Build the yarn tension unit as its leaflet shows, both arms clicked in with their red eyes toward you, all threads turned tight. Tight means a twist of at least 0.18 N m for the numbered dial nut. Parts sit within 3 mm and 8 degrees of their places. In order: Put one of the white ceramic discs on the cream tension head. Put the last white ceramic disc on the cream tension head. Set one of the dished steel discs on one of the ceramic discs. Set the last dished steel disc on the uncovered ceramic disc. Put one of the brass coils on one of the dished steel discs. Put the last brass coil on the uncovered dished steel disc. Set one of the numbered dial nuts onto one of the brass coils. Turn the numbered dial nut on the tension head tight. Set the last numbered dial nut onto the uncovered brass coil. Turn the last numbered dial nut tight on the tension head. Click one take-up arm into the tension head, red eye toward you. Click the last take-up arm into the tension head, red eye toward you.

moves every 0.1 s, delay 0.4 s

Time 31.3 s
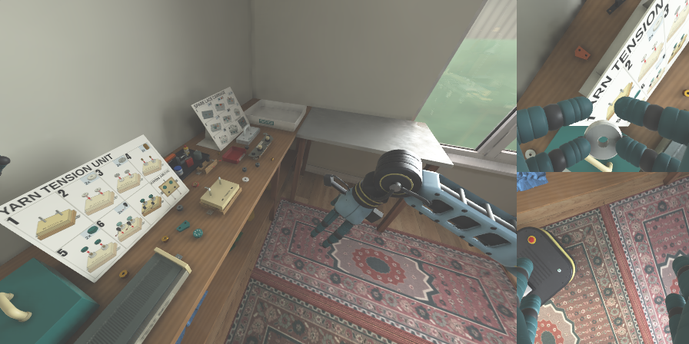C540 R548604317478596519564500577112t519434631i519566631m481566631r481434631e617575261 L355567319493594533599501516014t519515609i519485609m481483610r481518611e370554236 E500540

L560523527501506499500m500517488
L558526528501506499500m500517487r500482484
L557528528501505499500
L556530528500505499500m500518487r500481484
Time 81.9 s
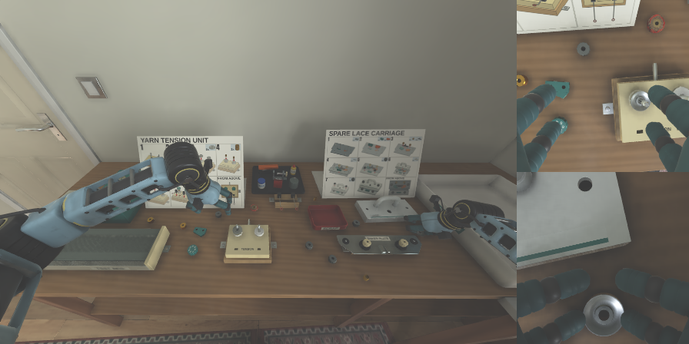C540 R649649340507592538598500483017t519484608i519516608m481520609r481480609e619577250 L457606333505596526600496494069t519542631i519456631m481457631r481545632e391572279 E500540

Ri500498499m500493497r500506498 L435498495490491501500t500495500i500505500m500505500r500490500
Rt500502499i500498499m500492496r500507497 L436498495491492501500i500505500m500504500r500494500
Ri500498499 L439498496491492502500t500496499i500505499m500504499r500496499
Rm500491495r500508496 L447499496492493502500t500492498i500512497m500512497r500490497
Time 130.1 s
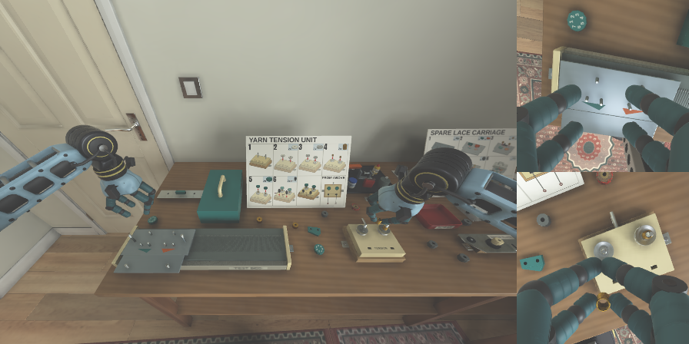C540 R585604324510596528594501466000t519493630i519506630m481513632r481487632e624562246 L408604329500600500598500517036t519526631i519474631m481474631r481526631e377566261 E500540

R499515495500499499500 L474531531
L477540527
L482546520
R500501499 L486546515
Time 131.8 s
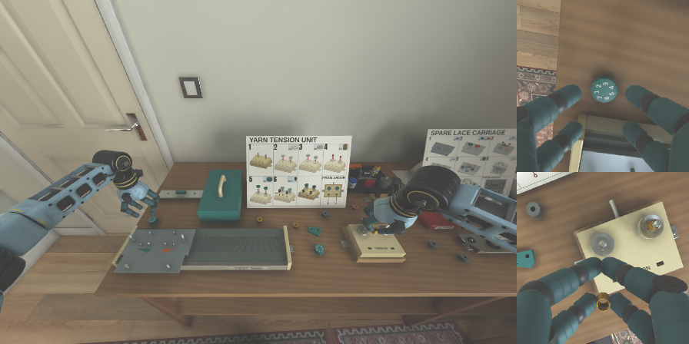C540 R584612321510596528594500466000t519493630i519506630m481513632r481487632e624562244 L393631347500600500598500517036t519526631i519474631m481474631r481526631e385574271 E500540

R510519526
R506518516
R503515507
R501512501
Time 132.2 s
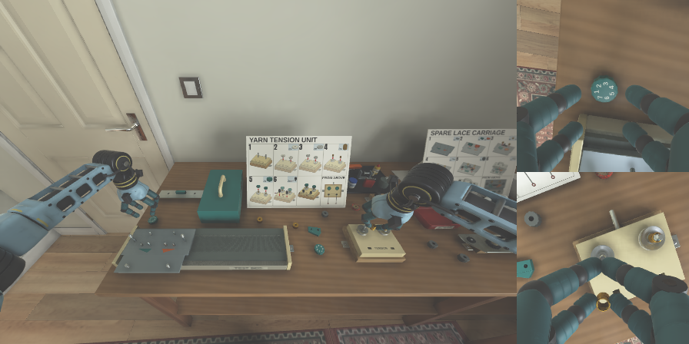C540 R587616328510596527594500466000t519493630i519506630m481513632r481487632e622566249 L393631347500600500598500517036t519526631i519474631m481474631r481526631e385574271 E500540

R500509499
R500509499
R500511500
R500515499
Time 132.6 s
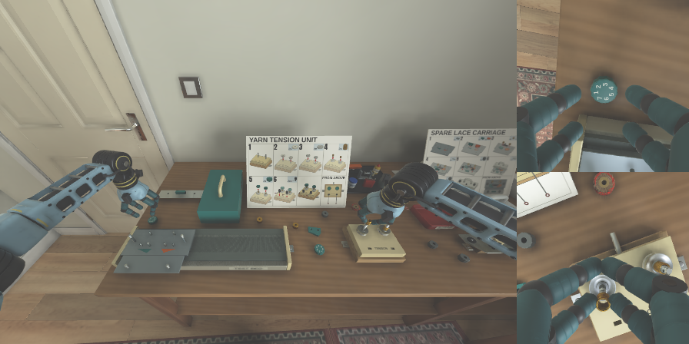C540 R589621334510596527594500466000t519493630i519506630m481513632r481487632e621569252 L393631347500600500598500517036t519526631i519474631m481474631r481526631e385574271 E500540

R500516499
R500514499
R500509499
hold
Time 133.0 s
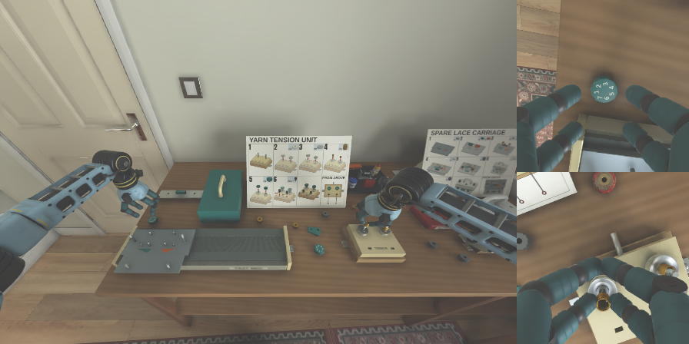C540 R589624334510596528594500466000t519493630i519506630m481513632r481487632e621570252 L393631347500600500598500517036t519526631i519474631m481474631r481526631e385574271 E500540

hold
hold
hold
hold
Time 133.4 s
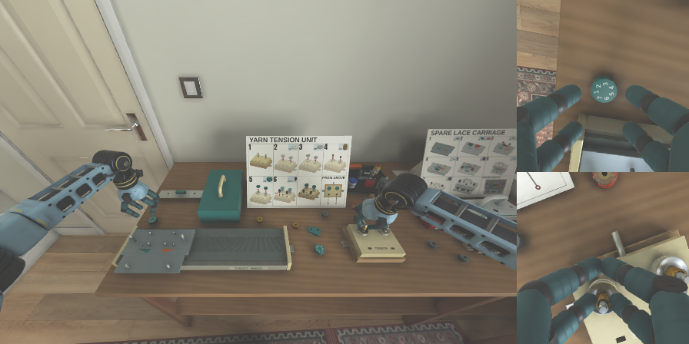C540 R589629334510596528594500466000t519493630i519506630m481513632r481487632e621570252 L393631347500600500598500517036t519526631i519474631m481474631r481526631e385574271 E500540

Rt500501499i500497499m500493497r500507497
Rt500496500i500503500m500498498r500502498
Rt500490501i500511501m500505499r500495499
Rt500488501i500515501m500508500r500492500
Rm500508500r500492500
Rt500495500m500505500r500495500
hold
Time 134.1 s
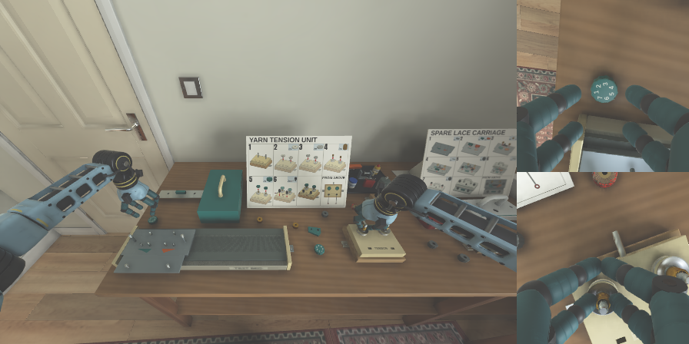C540 R589629334510596528594500466001t519490630i519507630m481513631r481487631e621570252 L393631347500600500598500517036t519526631i519474631m481474631r481526631e385574271 E500540

hold
hold
hold
L501511498
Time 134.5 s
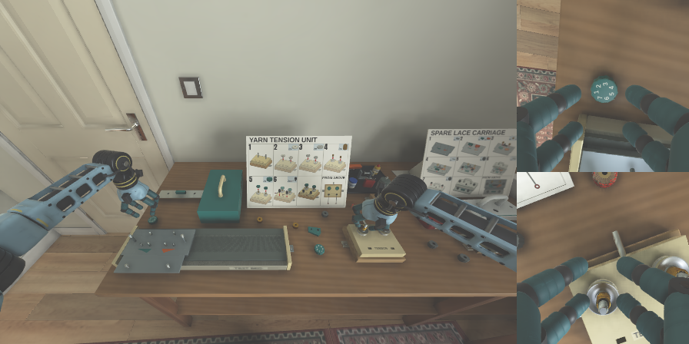C540 R589629334510596528594500466026t519479631i519521631m481521631r481479631e621570252 L393631347500600500598500517036t519526631i519474631m481474631r481526631e385574271 E500540

L502521497
L502531497
R500501499 L501534498
L501531498
L500524499
L500514499
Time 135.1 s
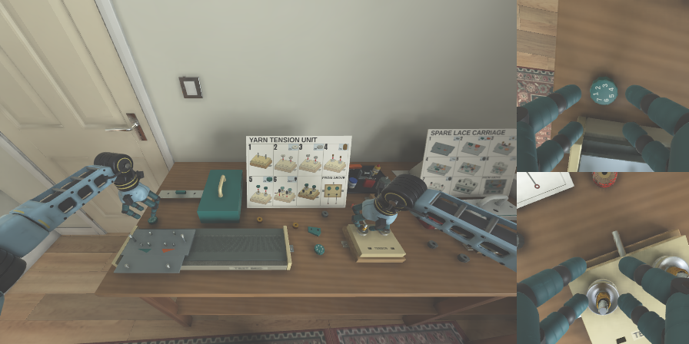C540 R589629334510596528594500466026t519479631i519521631m481521631r481479631e621570252 L393635347500600500598500517036t519526631i519474631m481474631r481526631e386576271 E500540

hold
L500502499
hold
hold
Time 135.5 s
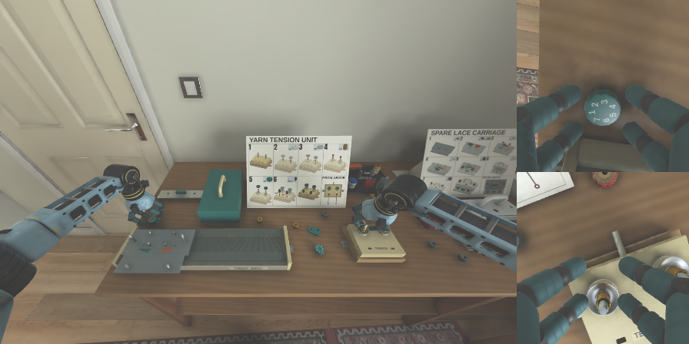C540 R589629334510596528594500466026t519479631i519521631m481521631r481479631e621570252 L393645347500600500598500517036t519526631i519474631m481474631r481526631e387579271 E500540

R500489499t500495500i500505500m500505500r500495500 Lt500495500i500505500m500505500r500495500
R500476499
R496460497499499500500 Lt500495500i500505500m500505500
R489451495497498500500 Lt500495500i500505500m500505500r500496500
R473453490493494501500 Lt500495500i500505500m500505500r500496500
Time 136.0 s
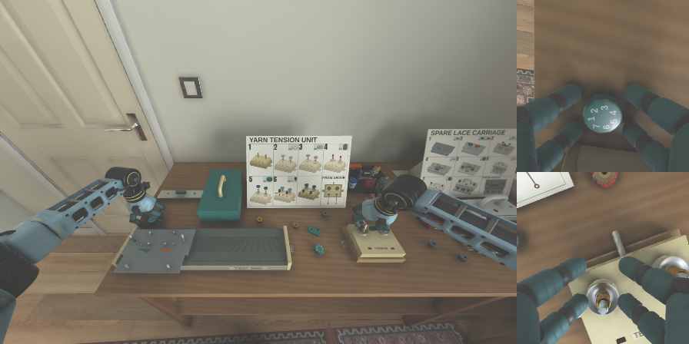C540 R589629334510596528594500466026t519479631i519521631m481521631r481479631e621570252 L393646347500600500598500517036t519526631i519474631m481474631r481526631e387579271 E500540

R458462485490490501500 Lt500495500i500505500m500505500r500496500
R446479480487487502500 L500501499t500495500i500505500m500505500r500496500
R440494478487485502500 Lt500495500i500505500m500505500r500496500
R441513477486485502500 Lt500495500i500505500m500505500r500496500
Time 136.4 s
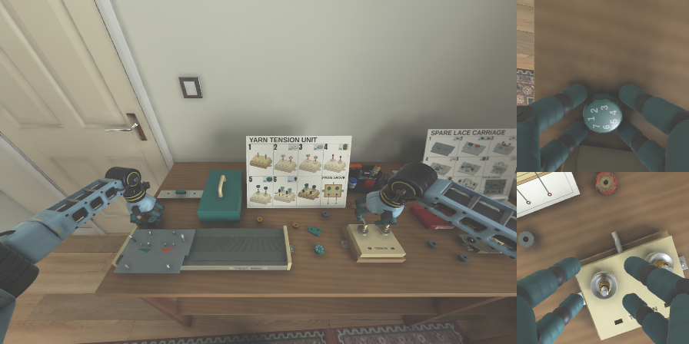C540 R587615333510596526595499468036t519474631i519526631m481526631r481474631e621568254 L393646347500600500598500517022t519519631i519481631m481480631r481520631e387579271 E500540

R445528479487485503500 Lt500500499i500499500m500499500r500496500
R455542482488487503500 Lt500497498i500504498m500504498r500496498
R465550487491489503500 Lt500495498i500507497m500507497r500494498
R476549490494493503500e489516507 Lt500496499i500506498m500506498r500497499
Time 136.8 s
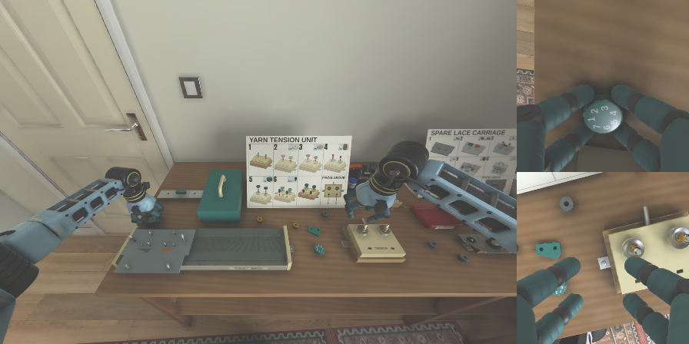C540 R569608326505599514598498483036t519474631i519526631m481526631r481474631e615572264 L393646347500600500598500517012t519514632i519486631m481485631r481516631e387579271 E500540

R484542492e493511503 Lr500497499
R491526495 Li500504499
R496513497
R499504499501500500500 Lt500498499
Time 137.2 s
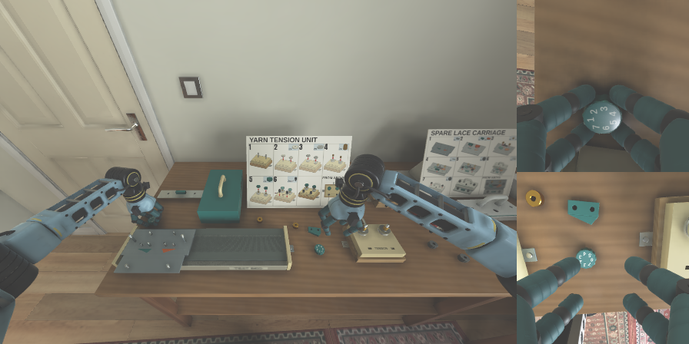C540 R553624320501600500600499499036t519474631i519526631m481526631r481474631e610579269 L394646347500600500598500517009t519512631i519487631m481486631r481515631e387579271 E500540

hold
hold
hold
R500511497
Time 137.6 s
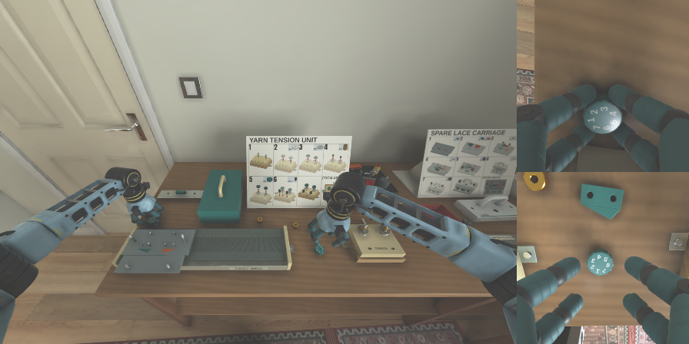C540 R550631319500600499600500500036t519474631i519526631m481526631r481474631e609581270 L394646347500600500598500517010t519512631i519487631m481486631r481515631e387579271 E500540

R499521496
R498532495
R498534496
R499531497
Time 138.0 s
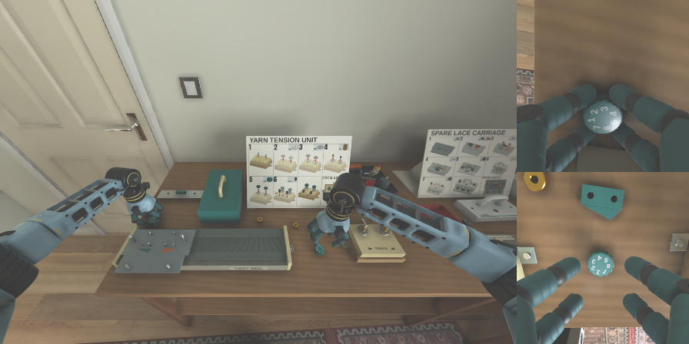C540 R550631319500600500600500500036t519474631i519526631m481526631r481474631e609581269 L394646347500600500598500517010t519513631i519487631m481486631r481515631e387579271 E500540

R500524498
R501515498
hold
hold
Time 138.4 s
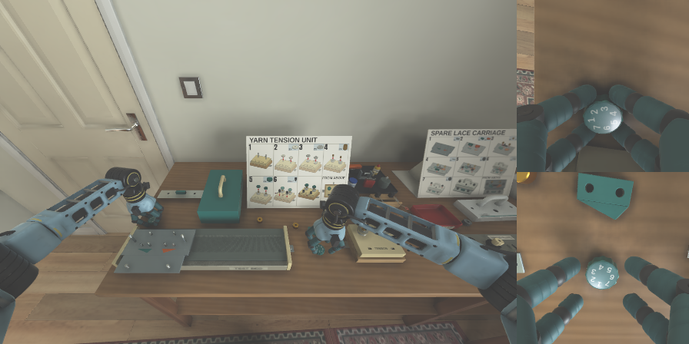C540 R550643318500600499600500500036t519474631i519526631m481526631r481474631e608585268 L394646347500600500598500517010t519513631i519487631m481486631r481515631e387579271 E500540

hold
Rt500505500i500494500m500495500r500505500
hold
Rt500505500i500494500m500495500r500505500
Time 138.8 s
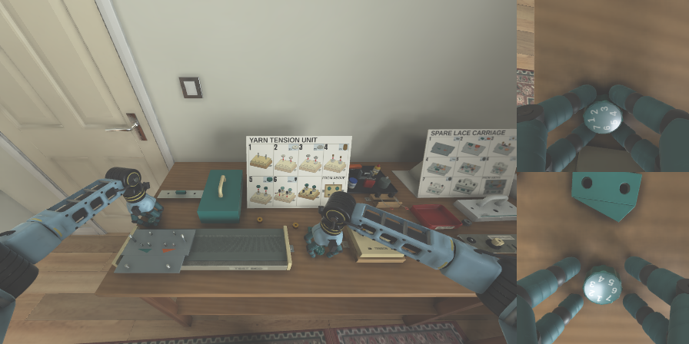C540 R550646318500600500600500500036t519474631i519526631m481526631r481474631e608586268 L394646347500600500598500517010t519513631i519487631m481486631r481515631e387579271 E500540

Rt500505500i500494500m500495500r500505500
Rt500505500i500494500m500495500r500505500
Rt500505500i500494500m500495500r500505500
Rt500505500i500494500m500495500r500505500
Rt500505500i500494500m500495500r500505500 Lr500495498
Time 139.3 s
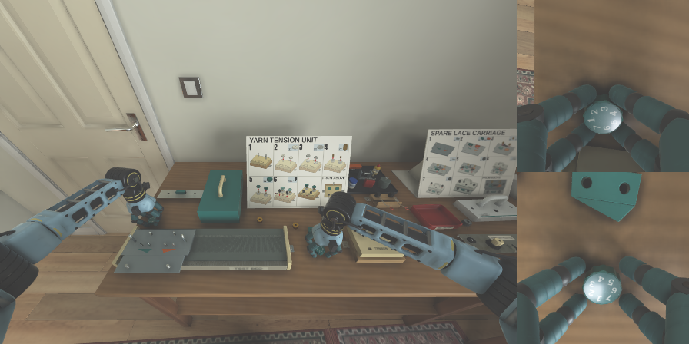C540 R550646318500600500600500500025t519479631i519520631m481521631r481479631e608586268 L394646347500600500598500517010t519513631i519487631m481486631r481515631e387579271 E500540

Rt500505500i500494500m500495500r500506500
Rt500502499i500496498m500496499r500504499
Rt500504498i500493496m500493497r500507497
Rt500503498
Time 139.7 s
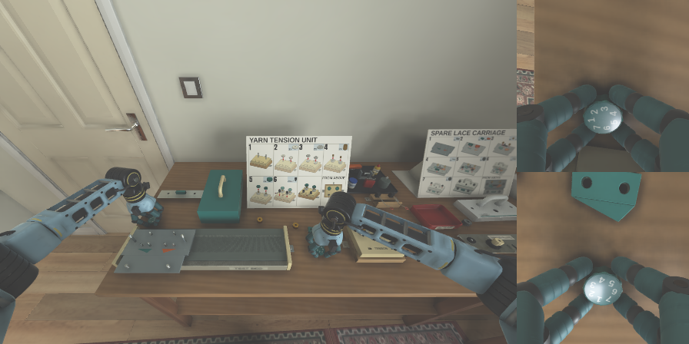C540 R550646318500600500600500500011t519486631i519513632m481516631r481484631e608586268 L394646347500600500598500517010t519513631i519487631m481486631r481515631e387579271 E500540

Ri500495498m500495498r500505498
Rt500501499m500496498
Ri500496499
hold
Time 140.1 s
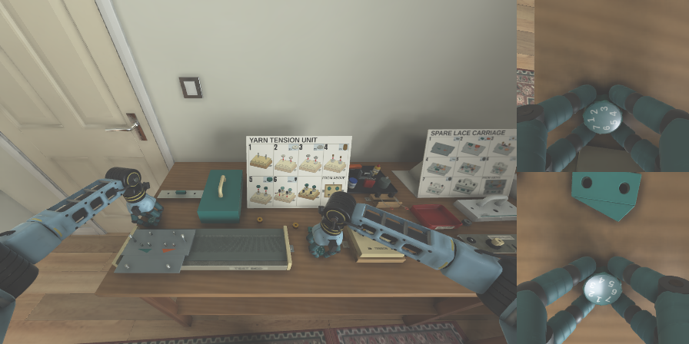C540 R550646318500600500600500500008t519487631i519511631m481514631r481485632e608586268 L394646347500600500598500517010t519513631i519487631m481486631r481515631e387579271 E500540

R500499500 L501498499
R500490500 L501489499
R500478500500499500500 L500477499500499501500
R500463499500498500500 L500462499500498500500
